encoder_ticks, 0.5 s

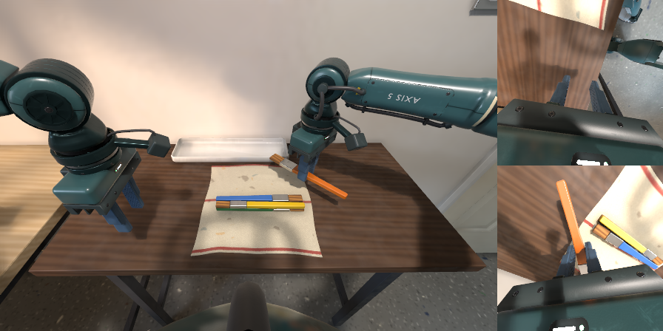R joints 98 35 -94 98 -83 90 17, 467 -134 61, -1 0 -100, -71 70 0, 20. L joints -36 131 46 131 115 -71 -27, 328 204 94, 0 0 -100, -100 2 0, 38. Torso joints 255. Base. Head 0 41. Camera 113 0 391, 75 0 -66, 0 -100 0
3168,2445,979,3159,1106,3076,2242,20,1633,3537,2569,3542,3361,1244,1745,38,255,0,0,2048,2048,2515

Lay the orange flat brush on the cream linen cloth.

3162,2365,1000,3182,1110,3081,2090,0,1633,3537,2569,3542,3361,1244,1744,38,255,0,0,2048,2049,2515
